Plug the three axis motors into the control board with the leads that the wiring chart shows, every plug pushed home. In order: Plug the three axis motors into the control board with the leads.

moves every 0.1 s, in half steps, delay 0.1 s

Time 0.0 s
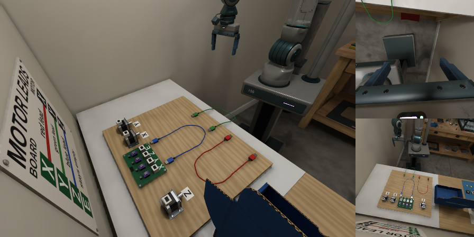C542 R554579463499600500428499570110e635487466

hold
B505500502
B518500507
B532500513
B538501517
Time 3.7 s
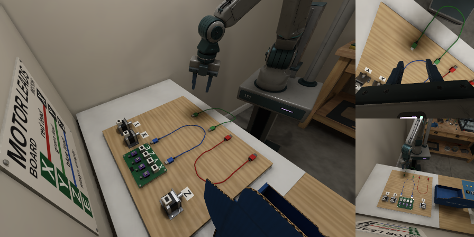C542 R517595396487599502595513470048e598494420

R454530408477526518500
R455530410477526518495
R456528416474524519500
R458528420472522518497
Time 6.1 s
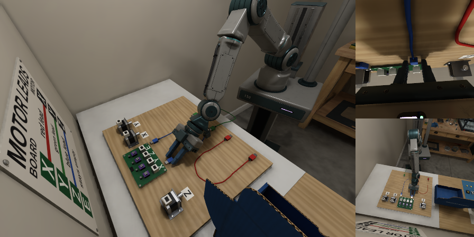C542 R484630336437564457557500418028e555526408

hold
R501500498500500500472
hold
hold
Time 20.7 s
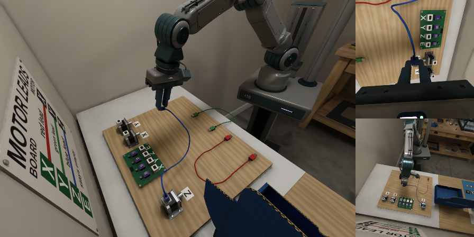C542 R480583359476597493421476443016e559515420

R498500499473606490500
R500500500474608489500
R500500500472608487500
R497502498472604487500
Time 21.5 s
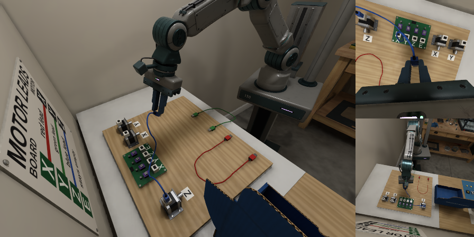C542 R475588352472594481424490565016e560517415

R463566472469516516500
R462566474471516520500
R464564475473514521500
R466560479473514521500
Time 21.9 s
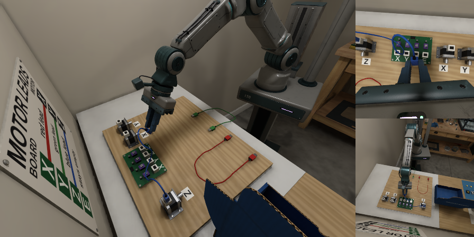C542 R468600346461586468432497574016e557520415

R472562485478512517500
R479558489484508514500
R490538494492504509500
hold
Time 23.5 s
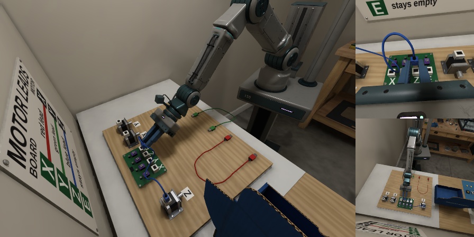C542 R463613343429549449442501581016e556524409

hold
R501508498
R501514498503502499500
R501522498
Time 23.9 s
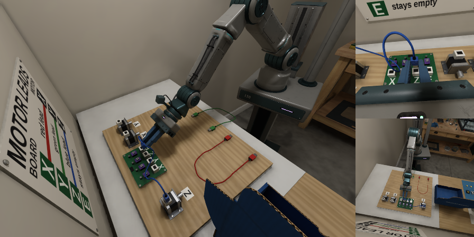C542 R463614343430549449442501581016e556524409

R501524498
R499522502
R500516500
R500514500
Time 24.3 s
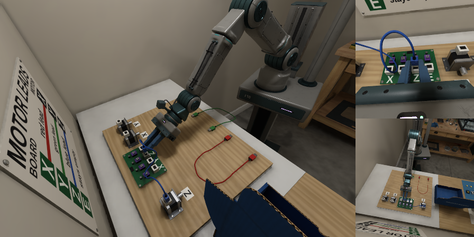C542 R463618343429550450442500582016e556527406

R500514500
R500518500
R500522500
R500532500
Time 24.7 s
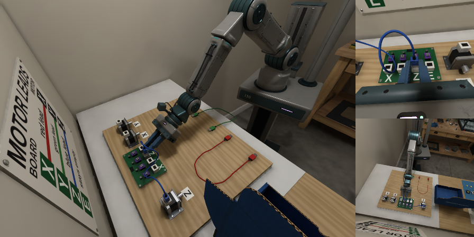C542 R463621343429549450442500582016e554529405

R500536500
R500538500
R502528501
R502512501
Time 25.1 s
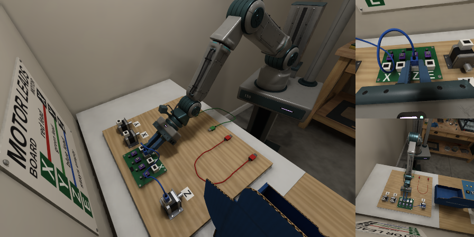C542 R463623342428547449442500582016e553531405

R502498501
R502496501
hold
R502494501
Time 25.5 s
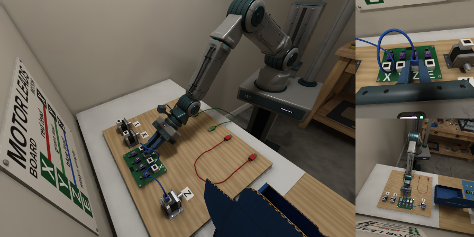C542 R463623342429550450442500582016e554530405

hold
R502494501499500502511
hold
R502498501
hold
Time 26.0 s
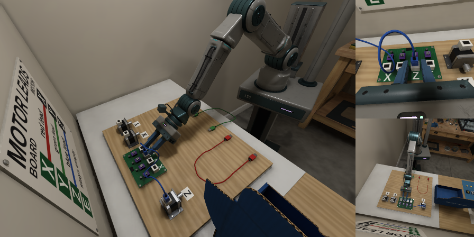C542 R463622343429549450442500582027e554529405

hold
hold
R525484513
R550468522
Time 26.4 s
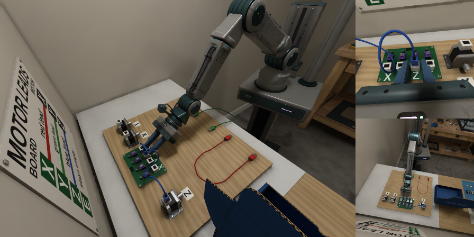C542 R463622343429549450442500582027e554529405

R567462506
R565476479
R544494452
R522504438
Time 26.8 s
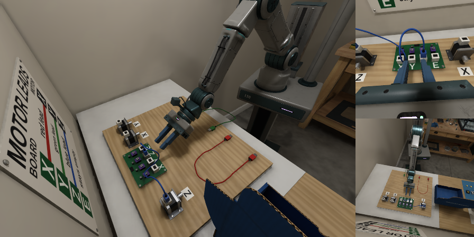C542 R476616342429549450442500582027e562520405

R492516445
R472520461
R475514484
hold
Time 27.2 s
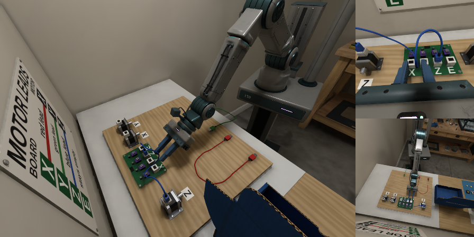C542 R474619332429549450442500582027e564525397

hold
R500500500500500500473
hold
hold
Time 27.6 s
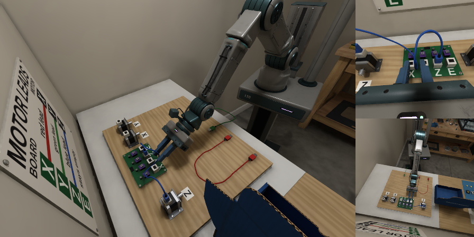C542 R473619332429549450442500582006e563526397

hold
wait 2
R493476493
R481454486
R468452475
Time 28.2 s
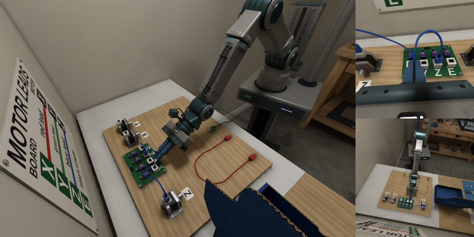C542 R472616331429549450442500582003e564525398

R458470469
R450490464
R450506464
R450518466
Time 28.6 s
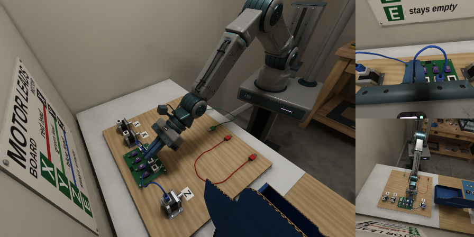C542 R463611324429550450442500582003e561531395

R454528469
R459530475
R468528480500500500524
R481516488
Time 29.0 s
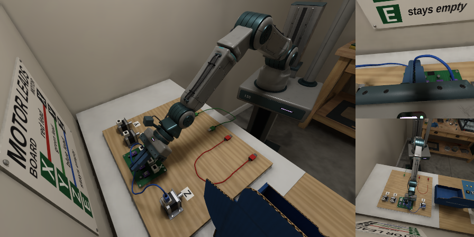C542 R455616319429550450442500582003e556540392

hold
R500500500
hold
hold
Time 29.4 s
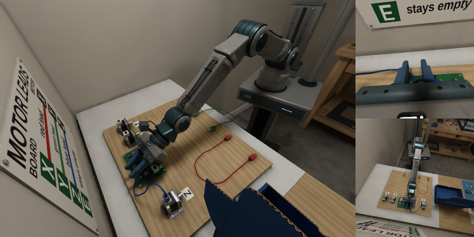C542 R452618318429550450443500582027e555544391

R535494524
R570488551
R589478565
R589480565501500498500
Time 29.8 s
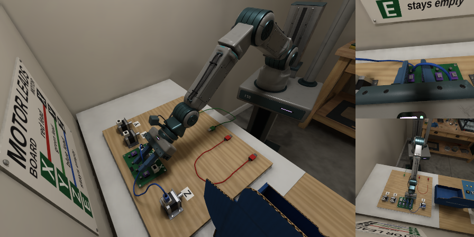C542 R464616326429549450442500582027e560531395

R574484556510508492500
R560484544518518483500
R546484531521524478500
R539484529522524476500
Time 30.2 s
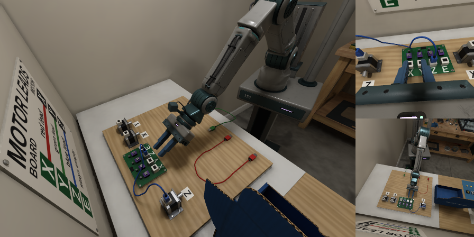C542 R476613334430559460449498586027e570521394

R534486528521524473500
R536484525518526471500
R540484527516526470500
R542486531515524469500
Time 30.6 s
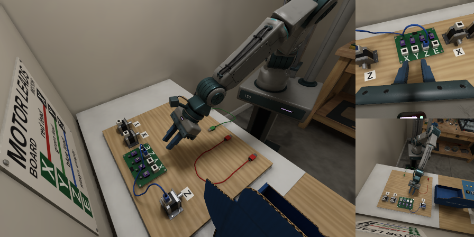C542 R485610341440578482465494594027e591521380

R547486539510524469500
R553488543507526469500
R564490549505524470500
R564492552496526472507
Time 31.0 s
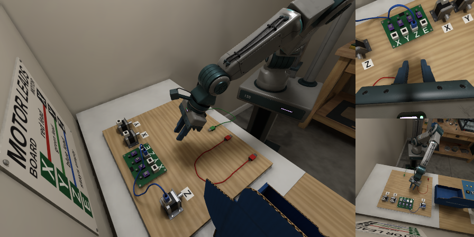C542 R496608349456590495480495598027e597519380

R543496536479554480500
R517498515466586490500
R503502499461602494500
R498500499460606496500
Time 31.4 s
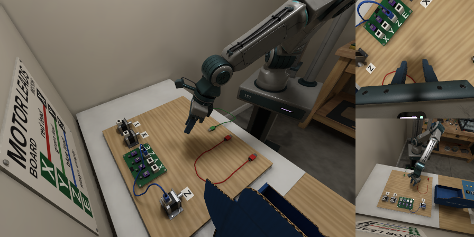C542 R502608354463593496523513596034e600517381

R499498502460606496500
R500498500457606497500
R500500500457604497500e523534467
R500500500457604497500
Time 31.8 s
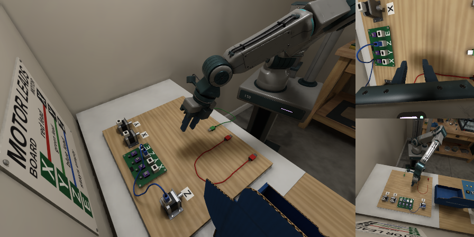C542 R502607354463593497586536537034e605524373

R498500499460604496500
R500500500460606496500
R500500500459606498500
R505500503460598496500
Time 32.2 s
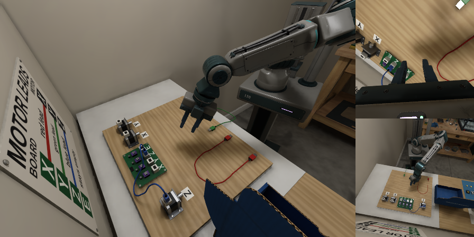C542 R502607354463593497584532457034e609532367

R531500526467566493500
R558502550473532495500e543454525
R574504563471514501500e553428547
R573510560469508509500e546414566
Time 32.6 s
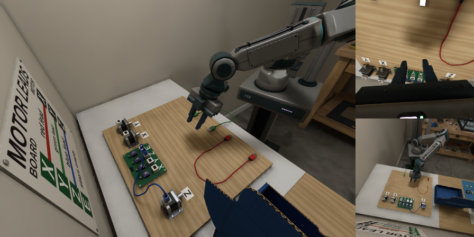C542 R510608360464593490567518428034e614528369

R563518554467506512500e529408582
R555520548469506516500e511420580
R546524540472508518500e511458547
R538524533475508517500e528506494
